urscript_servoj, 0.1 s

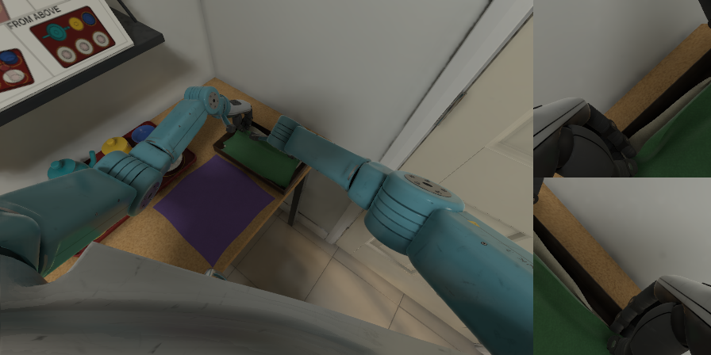R joints 62 -15 -82 38 19 -67 84, 565 52 31, 0 0 -100, 96 -28 0, 0, tips 15 42 122, 21 56 124, 4 56 124. L joints 43 16 -19 54 38 -49 -22, 634 237 30, 7 -3 -100, -92 37 -7, 0, tips 15 -42 123, 21 -55 125, 4 -55 125. Torso joints 366. Base. Head 15 58. Camera 115 18 608, 51 14 -85, 26 -97 0
servoj([1.0741, -0.2541, -1.4299, 0.6713, 0.3261, -1.1709, 1.4718]) # right
rq_move(255) # right
set_thumb([0.015, 0.042, 0.122]) # right
set_index([0.021, 0.056, 0.124]) # right
set_middle([0.004, 0.056, 0.124]) # right
servoj([0.7519, 0.2708, -0.3399, 0.9380, 0.6621, -0.8530, -0.3794]) # left
rq_move(255) # left
set_thumb([0.015, -0.042, 0.123]) # left
set_index([0.021, -0.055, 0.125]) # left
set_middle([0.004, -0.055, 0.125]) # left
set_torso([0.366])
set_base([0.000, 0.000, 0.0000])
set_head([0.2634, 1.0126])

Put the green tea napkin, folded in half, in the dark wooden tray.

servoj([1.0738, -0.2539, -1.4307, 0.6725, 0.3253, -1.1712, 1.4729]) # right
rq_move(224) # right
set_thumb([0.015, 0.032, 0.125]) # right
set_index([0.021, 0.060, 0.125]) # right
set_middle([0.004, 0.059, 0.126]) # right
rq_move(227) # left
set_thumb([0.015, -0.034, 0.124]) # left
set_index([0.021, -0.059, 0.126]) # left
set_middle([0.004, -0.060, 0.125]) # left
